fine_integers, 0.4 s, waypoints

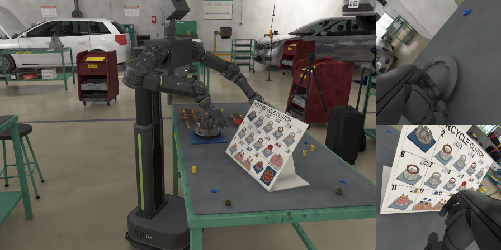R 454 -299 1008, 0 1 -100, 100 0 0, 20, tips 14 17 90, 14 62 92, 5 37 62, -8 34 56, -18 33 50. L 608 232 850, 1 1 -100, -96 -30 -1, 4, tips 15 -26 90, 15 -50 92, 5 -36 56, -9 -34 50, -18 -33 45. Base. Camera 975 -1692 1504, -41 86 -31, 90 43 0
45442,-29854,100775,-22151,-22190,-29,2018,1365,1660,9050,1360,6187,9174,495,3689,6194,-849,3360,5561,-1798,3281,4982,60817,23230,84953,-25206,18590,0,380,1465,-2644,9035,1538,-4956,9187,519,-3612,5562,-855,-3362,4989,-1808,-3312,4492,0,0,0

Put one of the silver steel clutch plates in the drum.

45412,-29897,100772,-22154,-22189,-35,2062,1373,1682,9050,1372,6161,9167,497,3642,6115,-854,3371,5501,-1776,3281,4980,55979,21097,84694,-25216,18610,8,0,1550,-3141,8832,1642,-4364,8868,520,-3714,5343,-854,-3541,4683,-1804,-3410,4351,10,22,-1
